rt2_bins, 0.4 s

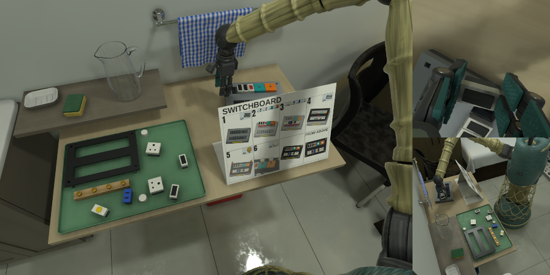R 719 -598 104, 0 1 -100, 77 -64 -1, 46. Base. Camera 367 64 800, 31 -47 -82, -83 -55 0

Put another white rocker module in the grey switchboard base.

0 122 86 121 128 128 87 178 128 128 128
